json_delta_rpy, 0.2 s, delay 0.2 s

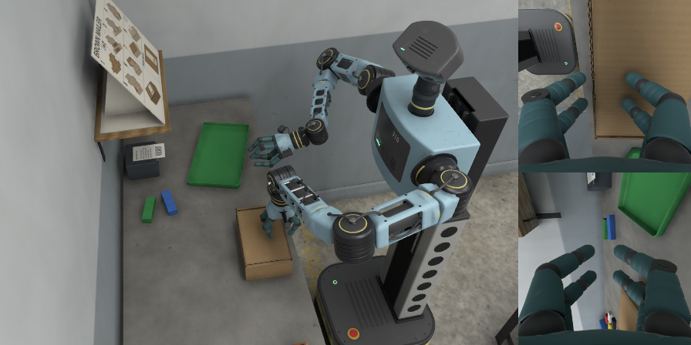R 461 -234 156, 94 -3 -34, -34 2 -94, 21, tips 19 -19 131, 19 18 131, -19 19 131, -19 -19 131. L 436 29 88, 0 0 -100, 100 -3 0, 46, tips 19 32 131, 19 -30 131, -19 -30 131, -19 31 131. Base. Camera 666 890 1249, -13 -69 -72, -98 20 -1

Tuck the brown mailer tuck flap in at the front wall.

{"left": {"grip": 0.44, "ring": {"ring_x": 0.0, "ring_y": 2.1, "ring_z": -0.4}}}
